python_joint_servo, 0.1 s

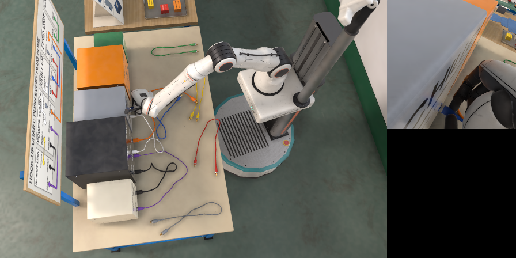R joints 0 52 82 141 -58 -26, 767 -139 39, 28 -2 -96, -9 -100 0, 0, tips 24 53 153, 26 81 155, 9 64 89, -14 61 79, -31 59 72. Torso joints 584. Base. Camera 763 695 1683, -15 -35 -93, -94 33 3
arm.servo_j([-0.003, 0.908, 1.428, 2.457, -1.006, -0.447])
arm.gripper.move(0.000)
arm.move_thumb(0.024, 0.053, 0.153)
arm.move_index(0.026, 0.081, 0.155)
arm.move_middle(0.009, 0.064, 0.089)
arm.move_ring(-0.014, 0.061, 0.079)
arm.move_little(-0.031, 0.059, 0.072)
torso.move(0.584)
base.move(0.000, 0.000, 0.000)

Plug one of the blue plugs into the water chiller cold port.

arm.servo_j([-0.010, 0.910, 1.437, 2.433, -1.003, -0.385])
arm.move_thumb(0.027, 0.070, 0.144)
arm.move_index(0.029, 0.065, 0.147)
arm.move_ring(-0.015, 0.061, 0.079)
